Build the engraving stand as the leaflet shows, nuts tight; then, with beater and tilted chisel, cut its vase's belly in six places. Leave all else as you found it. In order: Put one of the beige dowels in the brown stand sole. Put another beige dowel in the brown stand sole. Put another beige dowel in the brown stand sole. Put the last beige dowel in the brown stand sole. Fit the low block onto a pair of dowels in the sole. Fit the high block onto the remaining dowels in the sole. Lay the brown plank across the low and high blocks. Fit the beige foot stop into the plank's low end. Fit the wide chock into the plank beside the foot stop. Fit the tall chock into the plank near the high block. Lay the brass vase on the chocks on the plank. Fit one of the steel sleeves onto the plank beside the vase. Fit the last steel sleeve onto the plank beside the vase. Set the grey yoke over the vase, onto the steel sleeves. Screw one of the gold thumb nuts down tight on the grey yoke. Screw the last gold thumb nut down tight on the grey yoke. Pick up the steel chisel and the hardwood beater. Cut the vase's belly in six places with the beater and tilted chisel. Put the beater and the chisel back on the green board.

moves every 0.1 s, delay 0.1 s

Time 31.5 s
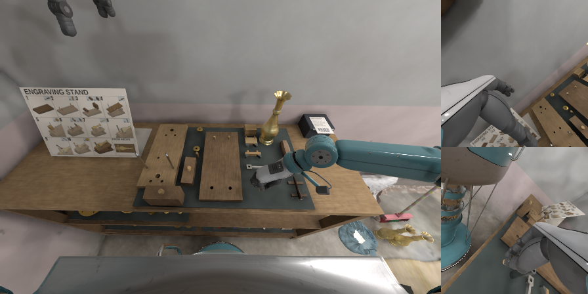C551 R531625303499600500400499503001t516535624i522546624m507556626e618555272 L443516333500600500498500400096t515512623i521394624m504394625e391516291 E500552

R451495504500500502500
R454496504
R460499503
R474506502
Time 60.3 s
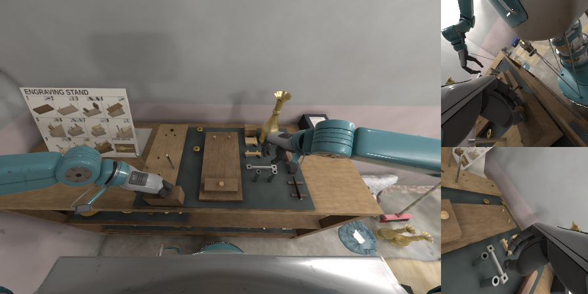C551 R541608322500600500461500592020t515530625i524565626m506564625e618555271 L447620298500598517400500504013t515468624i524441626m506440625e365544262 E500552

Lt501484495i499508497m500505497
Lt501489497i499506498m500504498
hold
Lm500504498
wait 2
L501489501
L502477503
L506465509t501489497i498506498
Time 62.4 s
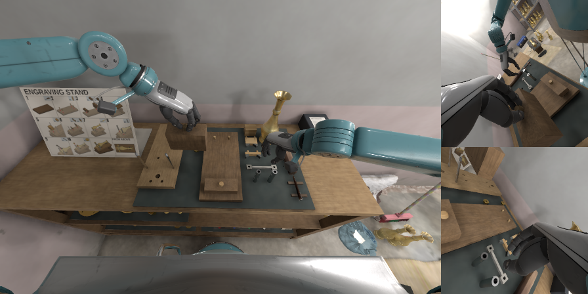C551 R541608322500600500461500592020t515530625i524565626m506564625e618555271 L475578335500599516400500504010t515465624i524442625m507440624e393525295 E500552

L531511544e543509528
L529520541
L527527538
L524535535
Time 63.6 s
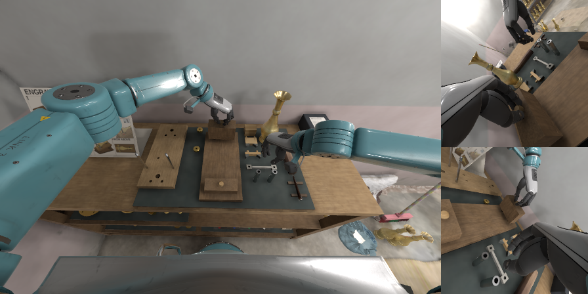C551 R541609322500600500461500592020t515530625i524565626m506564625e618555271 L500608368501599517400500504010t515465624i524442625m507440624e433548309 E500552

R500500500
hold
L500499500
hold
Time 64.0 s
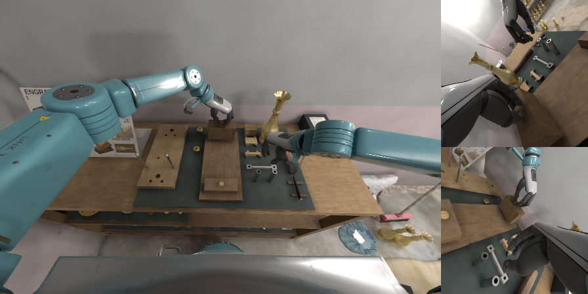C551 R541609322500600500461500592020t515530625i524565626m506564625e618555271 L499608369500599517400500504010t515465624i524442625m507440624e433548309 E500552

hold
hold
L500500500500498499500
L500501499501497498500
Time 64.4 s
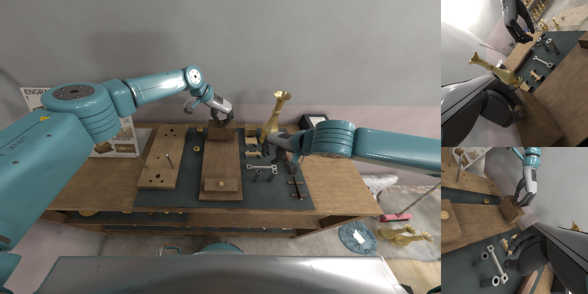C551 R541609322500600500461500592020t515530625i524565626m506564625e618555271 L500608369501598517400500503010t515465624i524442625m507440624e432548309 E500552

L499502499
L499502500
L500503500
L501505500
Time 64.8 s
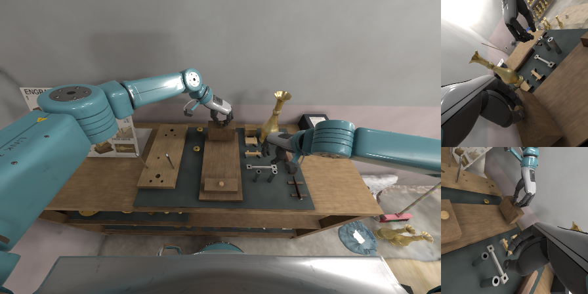C551 R541609322500600500461500592020t515530625i524565626m506564625e618555271 L499610369502598518400502501010t515465624i524442625m507440624e431549309 E500552

L500508500
L500508500
L500505499
Lt503485495m499506498
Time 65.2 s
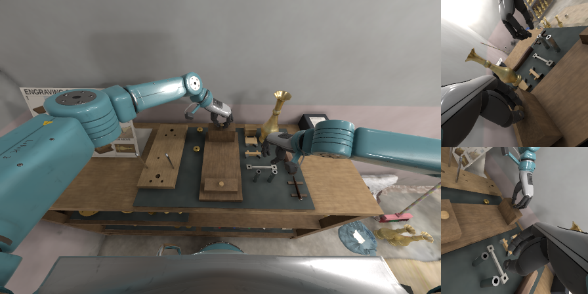C551 R541609322500600500461500592020t515530625i524565626m506564625e618555271 L500613368502598518400502501010t515465624i524442625m507440624e432551309 E500552

hold
L500499500
hold
hold
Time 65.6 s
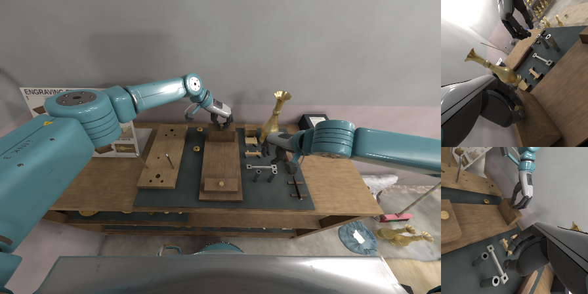C551 R541609322500600500461500592020t515530625i524565626m506564625e618555271 L499613368502598518400502501010t515465624i524442625m506440625e432551309 E500552

L500500500t502489496i499506498m500504498
Lt500496499i500502499m500501499
Lt500501500i500499500m500499500
Lt500501500i500499500m500499500
Lt500502500i499498500m500498500
Lt500502500i500498500m500497500
Lt500506500i500493500m500494500
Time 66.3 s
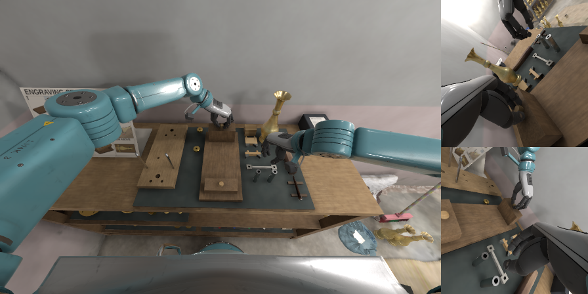C551 R541609322500600500461500592020t515530625i524565626m506564625e618555271 L499613369502598518400502501015t515468624i524439625m506437625e432551309 E500552

Li500493500
hold
Lt500502500
hold
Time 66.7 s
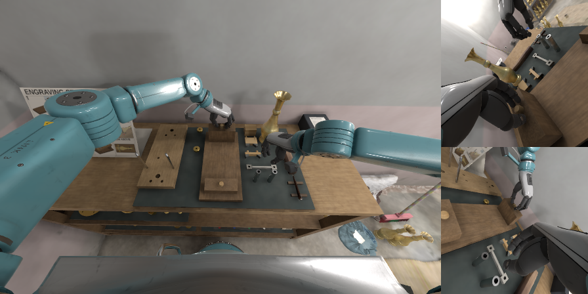C551 R541609322500600500461500592020t515530625i524565626m506564625e618555271 L499613369502598518400502501027t515473624i524432625m506432625e432551309 E500552

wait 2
Rt500495500i500504500m500505500 L497487499499497500500t500506500i500495500m500494500
Rt500489500i500510500m500510500 L494473499498492501500t500512500i500489500m500489500
Rt500485500i500515500m500515500 L486467497497483502500t500516500i500485500m500485500e476466500
Rt500484500i500515500m500515500 L479469494496475503500e471459497
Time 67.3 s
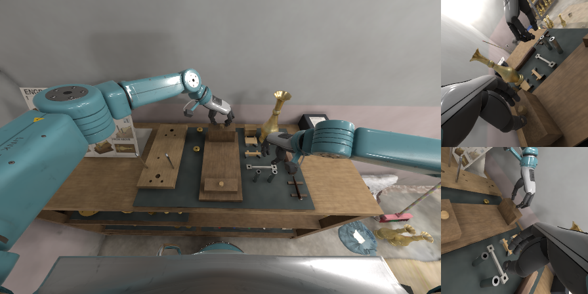C551 R541609322500600500461500592034t515523625i524571626m506571625e618555271 L498606368499599516400500493042t515481624i524424625m506424625e426543309 E500552

L474472494494471503500e475456494
R498500500 L473475494494469502500e481457492
R490501503502499501500m500502500 L473480494494468502500e487459491
R480502507503497502500 L473483494494469503500
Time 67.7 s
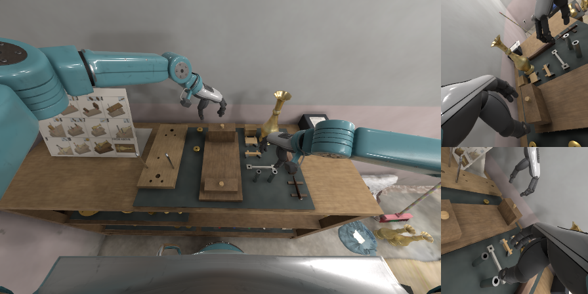C551 R540609323500600500461500592059t515510625i524583626m506584625e617555272 L486595366490599507412495452059t515490624i524416625m506416625e417525306 E500552

R467504512505496503500 L472487494493469503500
R457505515506495504500 L472491494493468503500
R451505516507495504500 L472495494494468503500e495486494
R450505517508495505500 L472498494494469503500e493495496
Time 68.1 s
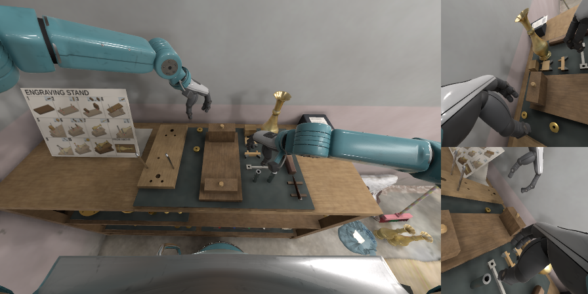C551 R525611328495600507456492589060t515509625i524584626m506584625e607562282 L474590363486599492443485419060t515490624i524416625m506416625e414515302 E500552

R449506517508495505500 L472499494494469502500e492499497
R449506517507494505500 L472499495494469501500
R450505517507494505500e463514517 L472500494494469500500e490500496
R450505517508494506500e463513514 L470501494495468499500e487504496
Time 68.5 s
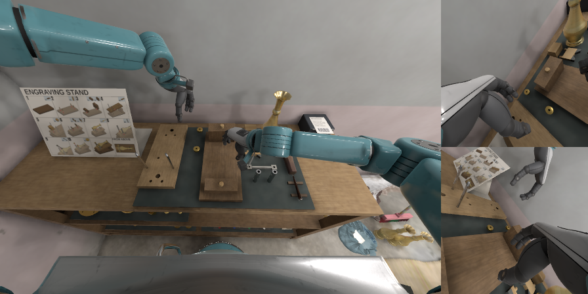C551 R503613336488598517450479584060t515509625i524584626m506584625e591569291 L462589360491597478485477404060t515491624i524416625m506416625e410514301 E500552

R449506517508495506500e462514512 L470501493495469498500
R449506517508495505500e460514509 L470501493495469496500
R450506518508494505500e459513506 L471502493496469495500
R450505518508494505500e459511504 L471505493496469495500e480509493
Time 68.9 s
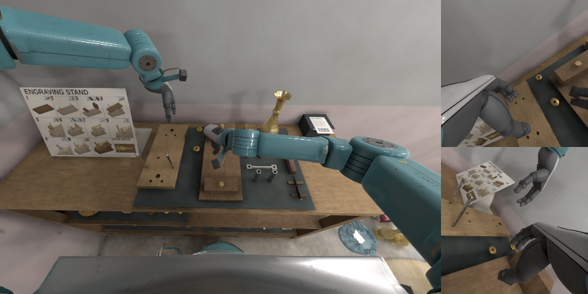C551 R484615343480595525446468578060t515509625i524584626m506584625e579573295 L451589357505595470523470407060t515491624i524416625m506416625e405514299 E500552

R450506517508494505500e457510502 L471512492496469495500e479515493
R450507517508495505500e456510500 L470519492496469495500e482513493
R455509516507495505500e457510496 L470527492496469495500e484514494
R462513514506496505500e461510493 L471534492496469495500e482524494
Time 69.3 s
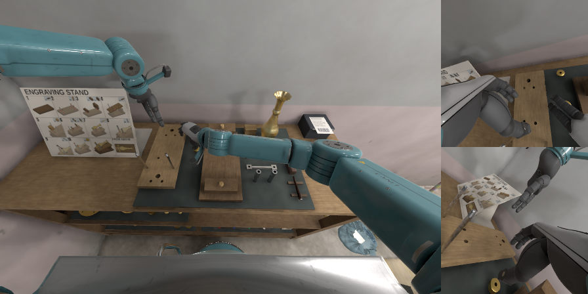C551 R463617352472590533442457569060t515509625i524584626m506584625e560577297 L440594354526592472559462429060t515491624i524416625m506416625e397519296 E500552

R477517509504497503500 L471539492496469495500e483528494
R490518504 L471541491497470496500
R498512502 L475540492497474496500
L480537494498479497500
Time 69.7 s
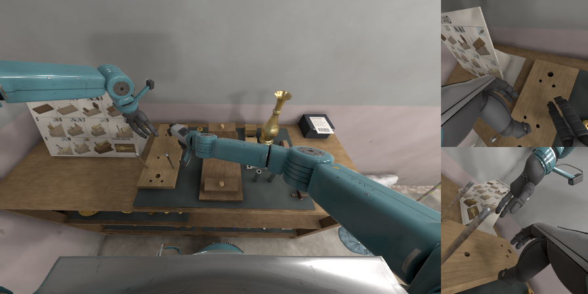C551 R451623356467587536441451564060t515509625i524584626m506584625e548580295 L428610351543589483581454464060t515491624i524416625m506416625e390528293 E500552

L488531496499487498500
L495523498499494499500
L499513499
hold
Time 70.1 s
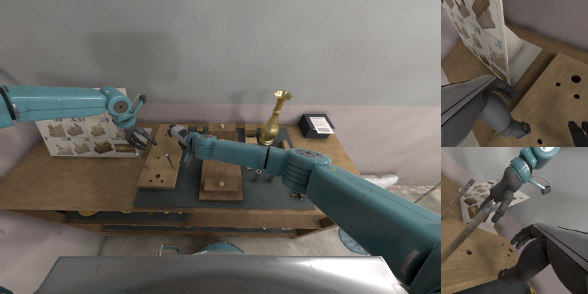C551 R451624356467587537441450564060t515509625i524584626m506584625e548581294 L422623350549587490585450483060t515491624i524416625m506416625e388536293 E500552

hold
hold
hold
R499506500500500501500 L501506501
R499513500 L501513502
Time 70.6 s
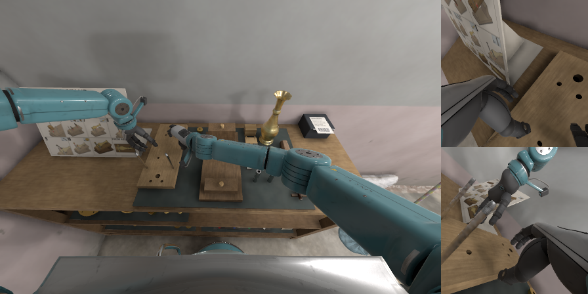C551 R451624356466587537441450564060t515509625i524584626m506584625e547582294 L422624350549587490585450483060t515491624i524416625m506416625e388537293 E500552

R498515500 L501515501
R499513500 L501513501
R500511500 L501512500501500500500
R499510500 L501511500
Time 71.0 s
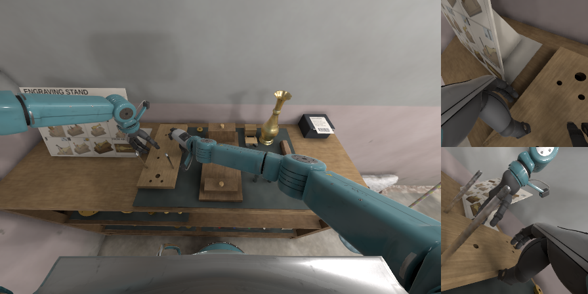C551 R451630356466587537441450564060t515509625i524584626m506584625e545585291 L423630350549586490585450483060t515491624i524416625m506416625e390540295 E500552

R495507500 L504507500
R491502500 L509502500
R488500500 L513500500
R485500500t502502500 L514500500
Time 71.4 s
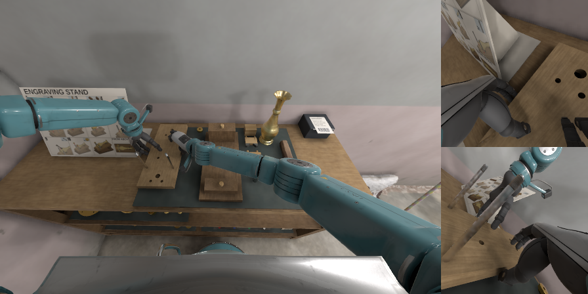C551 R449632356466587537441450564063t512506624i524584626m506584625e541585290 L425632350549587491585450483061t515491624i524413625m506416625e391541296 E500552

R485500499t505505500 L516501500
R486500499t509509501 L517502500i500507500
R489499499t513513501 Li500511501m501506501
Rt516515501 L512502500i500514501m501509501
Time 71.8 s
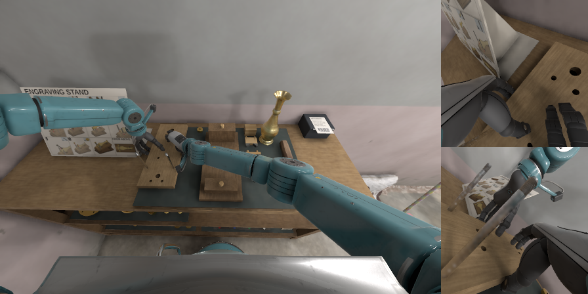C551 R446633357468587536440451564070t504499623i524584626m506584625e537584290 L427632351547588492587453484069t515491624i524406624m506408624e393541297 E500552

R493497499t519518501 L510501500i500517501m501512501
R494496498t521520501 L509500500i500519501m501514500
R495494498t521521500 L508499501i500520501m501515500
R495493497t521523499 L507497501i499521500m501515499
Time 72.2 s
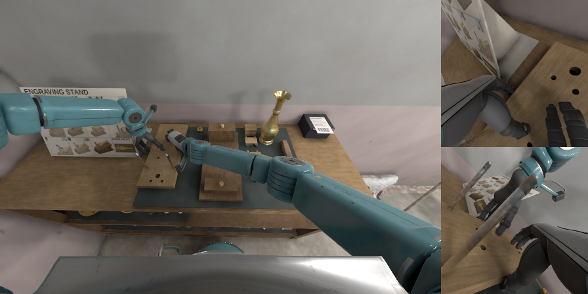C551 R447633357469588536440452564068t508501623i524584626m506584625e538584290 L426632350546588491587453484068t515491624i524408625m507410626e392541296 E500552

R494491497t521524499 L507495501i499522499m500515499
R493489496t520524498 L508493500i499521499m500514499
R492487496t519525498 L508492500i499521499m500514498
R492488495t519526497 L509492500i499521499
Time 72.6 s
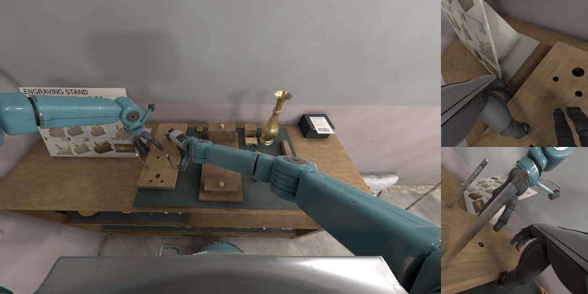C551 R448631357468587537440451564066t513504624i524584626m506584625e541583291 L425630350547588491586452484063t515491624i524413625m507414626e391540295 E500552

R492488495t518526497 L509492501
R492489496t518527497 L509493501i498520498m500512498
Li498520498
R490493496500500503500t517527497
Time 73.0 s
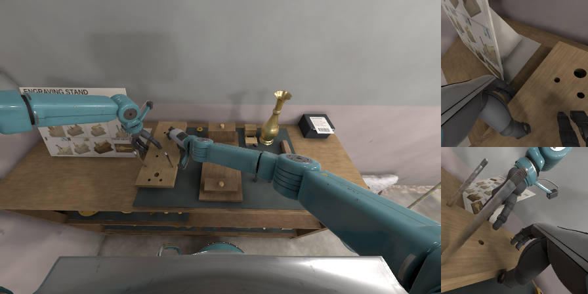C551 R449629357468587537440451563063t515506624i524584626m506584625e542583292 L425628350547588491586452484060t515491624i524415625m507417626e390539295 E500552

Rt517527496 Lm500510498
hold
hold
Rt517526496 Li499520498m499509498
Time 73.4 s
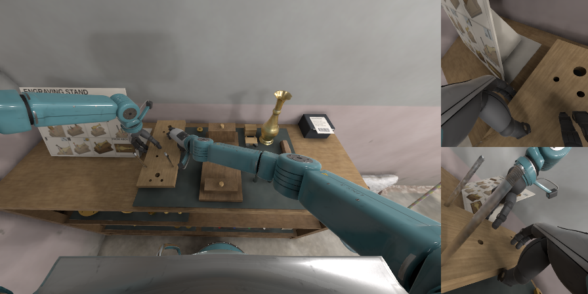C551 R449629357468587537440451563061t515508624i524584626m506584625e542583292 L424628350547588491586452484060t515491624i524415625m507417626e390539295 E500552

R493490493t517526496 L515495498
R499484489 L521489494501502497500
R506477485501500503500e521500503 L528482490502502497500m500508498e501487500
R512473481502500503500e528499503 L534477487502502497500
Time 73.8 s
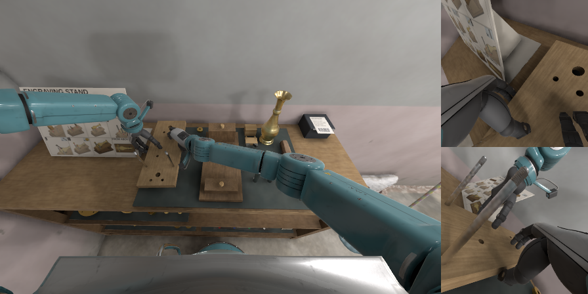C551 R452627356469587537440451563060t515509624i524584626m506584625e549583293 L427626348547588491586452484060t515491624i523415625m506417625e390536294 E500552

R515471479t517526496e530499502 L537475485502502497500i500521497
R516471479501500504500e530499501 L538475484502502497500m501508498
R517471480502500503500 L539476485502503497500
R519473481502500503500 L540477486502503497500m500507498
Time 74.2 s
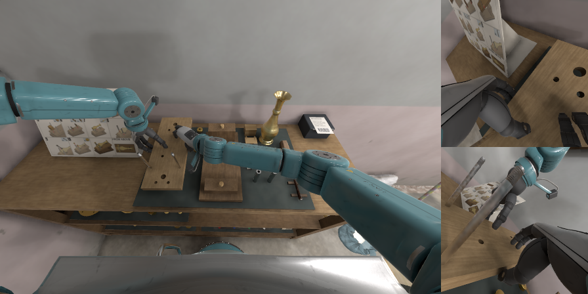C551 R462617349468586540440449562060t515509624i524584626m506584625e564581294 L437617342547588494587453483060t515491624i524415625m506417625e391530294 E500552

R521475483 L543479487502502496500
R524478485501501503500 L545482488502502496500i498522498m500507499
R526481487502501503500t517526497 L546485490502503496500
R527485489502500503500e531496492 L548488493503503497500e524492514
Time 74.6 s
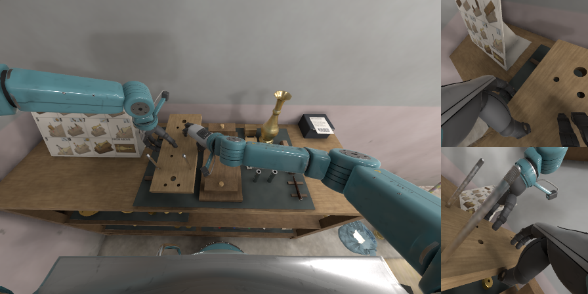C551 R473610344469585542440448561061t515508624i524584626m506584625e575580292 L449610337547588496586453481061t515491624i524414625m506416624e394528296 E500552

R529489492t517525497e531494491 L549491495i499524497e529493515
R530492494501500503500e530495488 L550494497502502496500e531497516
R530494495501500503500e529496485 L549497498502502496500i499525497m500508500
R529495496502500503500e528496484 L549498498
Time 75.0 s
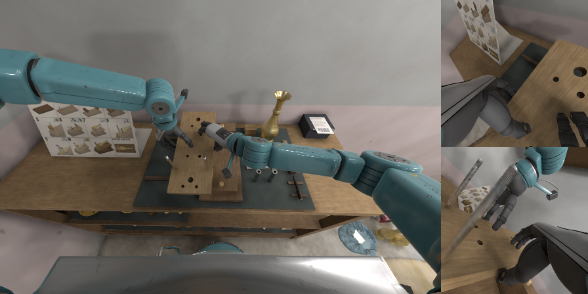C551 R489607342469584545440446560062t515507625i524584626m506584625e590577287 L465607335547588498586454479061t515491624i524414625m507415625e404525302 E500552

R529495497 L549498499502502497500
R529496496501500503500 L549498499503503497500i498525497
R523498496501500503500 L543501499i498526497
R513504496 L533506499m500508499
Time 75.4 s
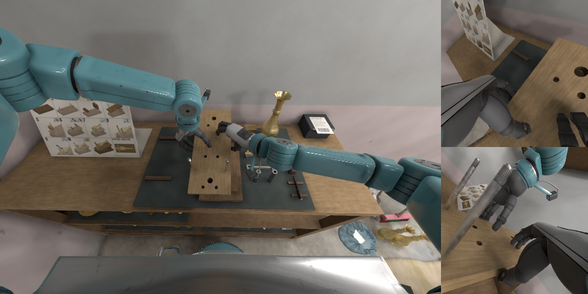C551 R507607341470583547440445558062t515507625i524584626m506584625e605573277 L483607335547588500586455477061t515491624i524414625m507416625e421527307 E500552

R502505497t517527496 L522508499501502496500
R495502497 L515504498
hold
Li499526497
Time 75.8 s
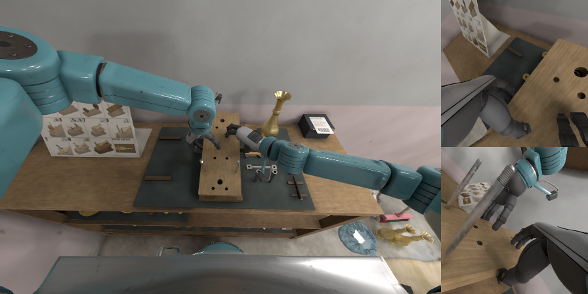C551 R512610341470583547440445558062t515507625i524584626m506584625e607573275 L487610335547588500586454477060t515491624i524415625m506416625e424529308 E500552

hold
Lm500507499
Li498526496m500506499
hold
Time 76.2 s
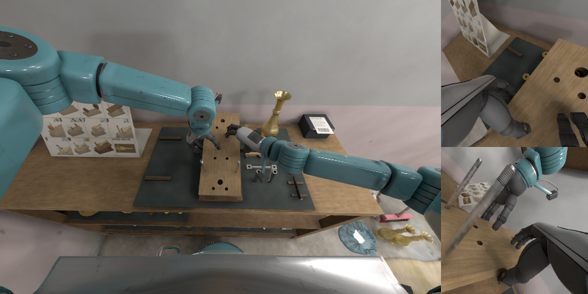C551 R512610341470583547440445558062t515507625i524584626m506584625e607573275 L487610335547588500586454477060t515491624i524415626m507417625e424529308 E500552

Rt517528496
hold
R490496498499499504500 L511498500500501497500
R490497499 L511499500499500497500m500505499
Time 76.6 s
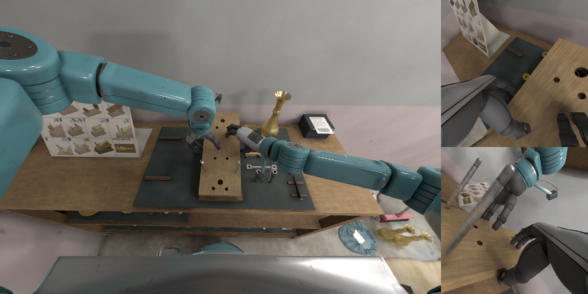C551 R512610341470583547440445558062t515507625i524584626m506584625e607573275 L487610335547588500586454477060t515491624i524415626m507417625e424528308 E500552

R490497499499499504500 Li498526496
R490497498499499504500 L511500499499501497500
R490498498498498504500 L511501499
R490501498t517528495 L511502499499502497500m500504500
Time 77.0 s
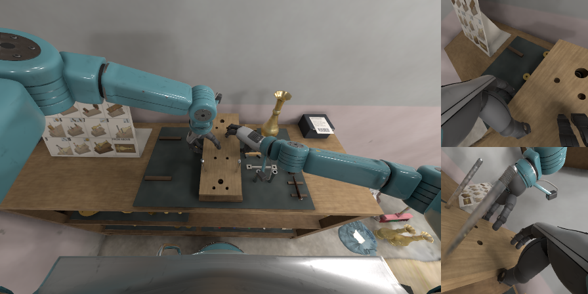C551 R512611342468583546440445558062t515507625i524584626m506584625e607573275 L487611335547588500587454480060t515491624i524415625m506417625e425529308 E500552

R490502498 L511503500
R489502498t517528495 L510505500
R489502498 L511506499i499527495
R489503498 L511506500
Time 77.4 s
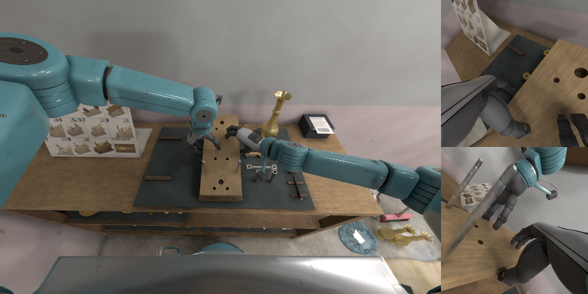C551 R512613342468583545440446558061t515508624i524584626m506584625e606574275 L487613336546589499587454480060t515491624i523415625m506416625e425531308 E500552

R489503498 L511505500
R489501497 L511504500
Rt517526496 Lm500503500
Rt517525496
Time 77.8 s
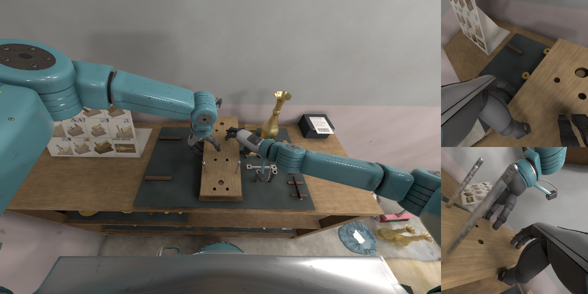C551 R512616343468583545440446558060t515510624i524584626m506584625e606575275 L487616336546589499587455480059t515491624i524417625m506418625e425533309 E500552

R489497498 Lm500501500
Li498524496
R491497497t516524497 L509500499e502497500
R495497497 L505500499m500501500e500498500
R500497497t516523497 L501499498500502497500i499524497m499500500
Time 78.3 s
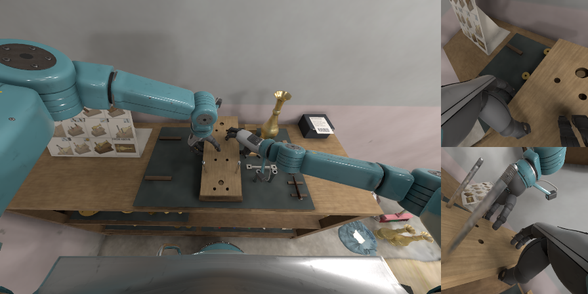C551 R512616343468583544440446558059t515510624i524584626m506584625e606575274 L487616336547588499587454480058t515491624i523418625m506417625e425532309 E500552

R503496498t515521497 L497499498i499522497m500499500
R504495498t512518497 L496498499m500498500
R504495498t509515497 L495497499i499515497
R502496498t505510498 L496496500i500510498
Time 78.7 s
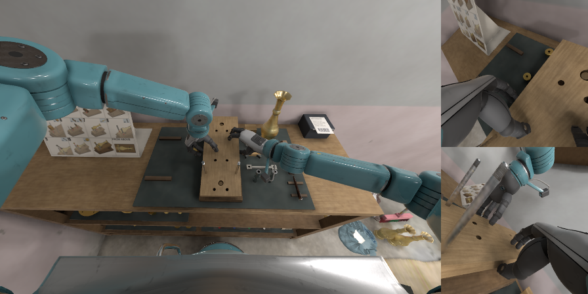C551 R515615342466583544440445558049t524520624i524584626m506584625e609574272 L484616336548588499586453479054t515491624i523428625m506417625e422531308 E500552

R500495498t503506499 L498496500i500505499
R499493499t501502500 L500494500i500500501
R498491499t499499500 L502491500i500496501
R497492499t498497500 L502492500i500494501
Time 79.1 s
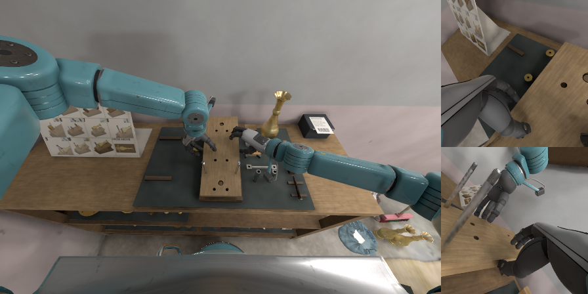C551 R516613342465583544441444558047t525522624i524584626m506584625e609574272 L483614336549587499585452479052t515491624i523431624m506416625e420531308 E500552

Rt496495500 Li501493501
R499498500t495494500 L500499500i501491500
Rt494493500 Li500491500
Rt495493501
